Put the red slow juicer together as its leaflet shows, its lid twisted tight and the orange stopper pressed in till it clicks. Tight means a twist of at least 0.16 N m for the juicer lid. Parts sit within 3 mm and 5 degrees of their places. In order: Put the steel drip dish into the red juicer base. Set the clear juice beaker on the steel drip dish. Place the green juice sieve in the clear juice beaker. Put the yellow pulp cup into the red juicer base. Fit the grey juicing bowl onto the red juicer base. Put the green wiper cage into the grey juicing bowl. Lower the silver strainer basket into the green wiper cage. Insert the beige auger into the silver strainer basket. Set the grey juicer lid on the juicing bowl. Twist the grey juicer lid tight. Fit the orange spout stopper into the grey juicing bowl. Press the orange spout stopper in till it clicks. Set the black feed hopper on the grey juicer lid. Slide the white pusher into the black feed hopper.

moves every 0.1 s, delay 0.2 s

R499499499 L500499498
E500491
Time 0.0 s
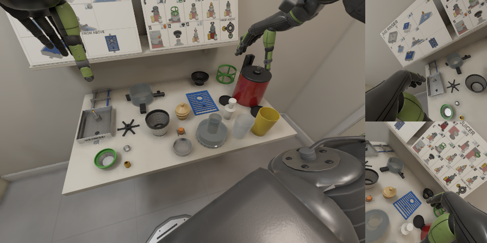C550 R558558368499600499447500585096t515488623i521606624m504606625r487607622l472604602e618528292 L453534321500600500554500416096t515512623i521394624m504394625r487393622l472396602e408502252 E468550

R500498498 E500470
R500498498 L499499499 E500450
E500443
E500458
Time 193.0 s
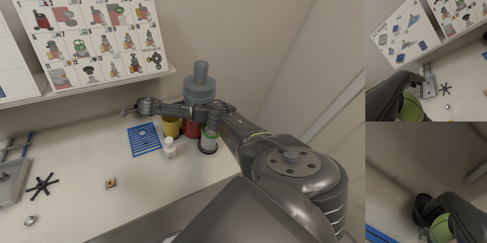C546 R448638402489596526462472588020t515528624i521563625m504563626r488563622l472566609e536585342 L403544274500600500564500424096t515512623i521394624m504394625r487393622l472396602e385522192 E460546

Rt500504500i500495500m500495500r500494500l501494500
Rt500504500i500495500m500494500r500494500l500494500
Rt500504500i500495500m500494500r500494500l500495500
Rt500504500i500494500m500494500l500495500
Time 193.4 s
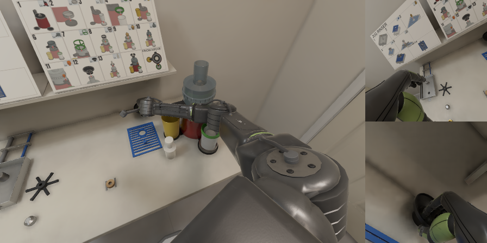C546 R448638402489596526462472588009t515533624i521557626m504557626r488556622l473559609e536585342 L403544274500600500564500424096t515512623i521394624m504394625r487393622l472396602e385522192 E460546

Rt500504500
Rt500505499i500497499m500499499r500496499l500495500
Rt501514495i500493497m500498498r500497499
Rt503523490i499489494m500496496r500496498
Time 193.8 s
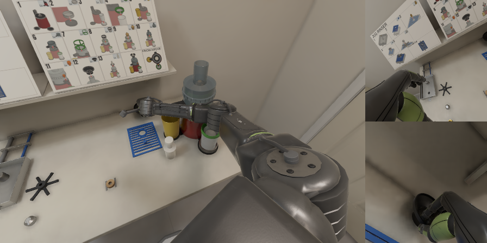C546 R448638402489596526462472588002t515535625i521553626m504551626r488552622l472554609e535585342 L403544274500600500564500424096t515512623i521394624m504394625r487393622l472396602e385522192 E460546

Rt503523490i499487494
Rt502523491i499485494m500494498r501496498l500499500
Ri499484494
R501497499t501522491
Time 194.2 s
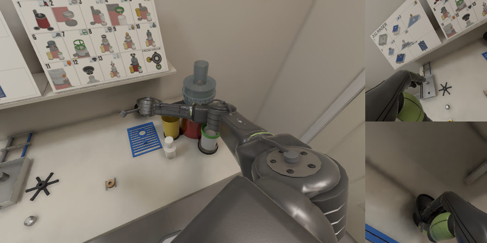C546 R448638402489596526462472588000t516539624i521554626m504551624r487550622l472550609e536585342 L403544274500600500564500424096t515512623i521394624m504394625r487393622l472396602e385522192 E460546

R501495500
R500491500
R500486499
R501482499
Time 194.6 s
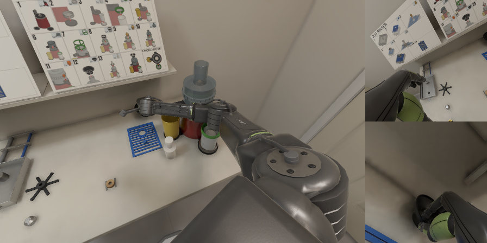C546 R448638402489596526462472588000t516538624i520553626m504549625r488550622l472549610e536585342 L403544274500600500564500424096t515512623i521394624m504394625r487393622l472396602e385522192 E460546

R501481500
R501485499
Re500495502
hold
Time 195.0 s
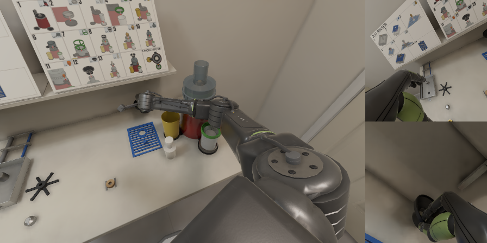C546 R448631402489596526462472588000t516538624i520553626m504549625r488550622l472549610e537582343 L403544274500600500564500424096t515512623i521394624m504394625r487393622l472396602e385522192 E460546

R500499500
Rt500522490m501495497r500498499
hold
R501498499
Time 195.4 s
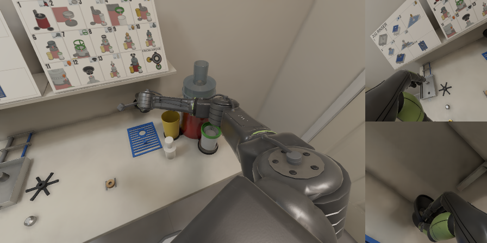C546 R448630402489596526462472588000t516538624i520553626m504549625r488550622l472549610e537581344 L403544274500600500564500424096t515512623i521394624m504394625r487393622l472396602e385522192 E460546

R502497498
R505493492501499500500
R508488484501498500500
R513482476500497500500
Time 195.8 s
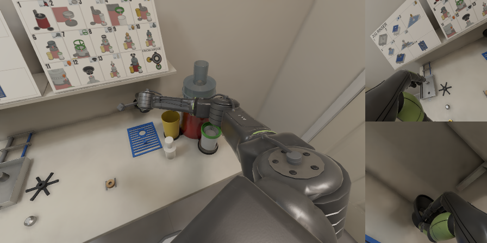C546 R449629401489596526462472588000t516538624i520553626m504550625r487550622l472549610e537581344 L403544274500600500564500424096t515512623i521394624m504394625r487393622l472396602e385522192 E460546

R517477469500496500500t499522491r501496498
R520473465500496500500e530489502
R522471463500495500500e529485502
R523469464500494500500
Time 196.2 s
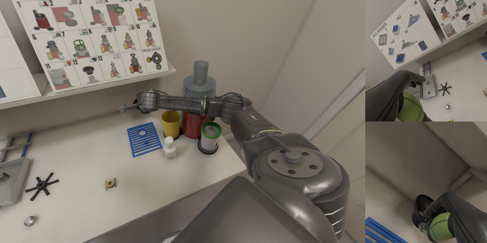C546 R454621390487596526457471586000t516538624i520553626m504550625r487550622l472549610e547580345 L403544274500600500564500424096t515512623i521394624m504394625r487393622l472396602e385522192 E460546

R523468465500493499500
R523466466499493499500
R524465468499494499500
R525463471499494499500
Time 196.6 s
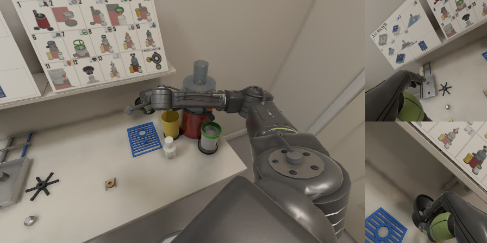C546 R464607375485596525450470581000t515538624i520553626m504549625r488550622l472549610e560573345 L403544274500600500564500424096t515512623i521394624m504394625r487393622l472396602e385522192 E460546

R525461475499494499500
R526460479499494499500
R528459482500495499500
R529458487500496500500
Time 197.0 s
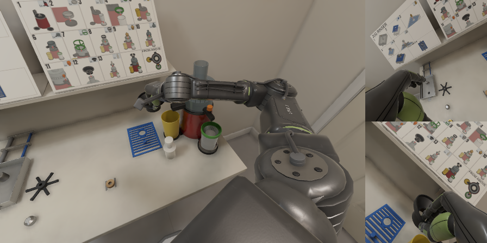C546 R475591364484596523442472577000t515538624i520553626m504549625r488550622l472549610e572565343 L402544275500600500564500424096t515512623i521394624m504394625r487393622l472396602e385522192 E460546

R529456491500496500500t499522491r500497499
R528454496500497500500
R527454500501497500500
R526454505501497501500
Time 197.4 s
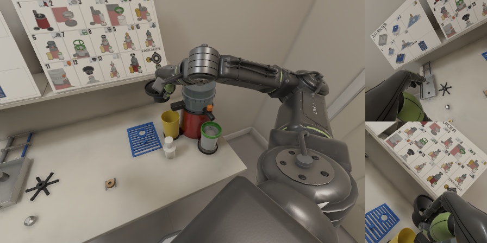C546 R487573359482596523438471573000t515538624i520553626m504550625r487551622l472549610e584556338 L402544275500600500564500424096t515512623i521394624m504394625r487393622l472396602e385522192 E460546

R526455508501498501500
R528458511501499501500
R531463514501500501500
R537470517501501501500t498522491r501496498
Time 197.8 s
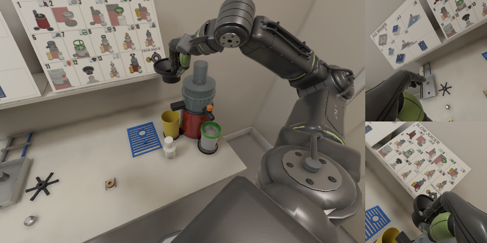C546 R498553362480595524436469570000t515538624i520553626m504550625r487551622l472549610e591550333 L402544275500600500564500424096t515512623i521394624m504394625r487393622l472396602e384522193 E460546

R540480519501502500500
R537490517501503500500
R531499514500504499500
R522503511500503499500
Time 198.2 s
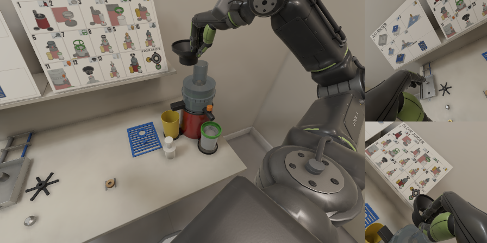C546 R514542371480595525438468571000t515538624i520553626m504550625r487550622l472549610e599548326 L402544275500600500564500424096t515512623i521394624m504394625r487393622l472396602e384522193 E460546

R514503507500502500500
R507502503e504502497
Re499503501
hold
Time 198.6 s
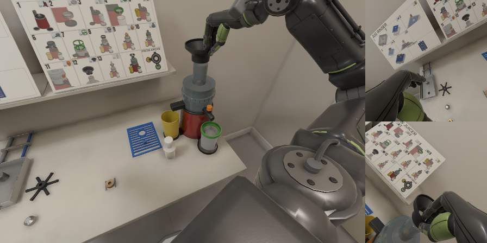C546 R523544376481595525440469574000t515538624i520553626m504550625r487550622l472549610e605547319 L402544275500600500564500424096t515512623i521394624m504394625r487393622l472396602e384522193 E460546

R499499498
hold
hold
R499498498
R498498497
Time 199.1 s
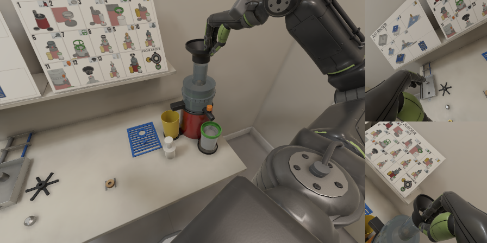C546 R523544376481595526440468574000t515538624i520553626m504549625r487550622l472549610e605548319 L402544275500600500564500424096t515512623i521394624m504394625r487393622l472396602e384522193 E460546

hold
hold
hold
R501501499
R502503499
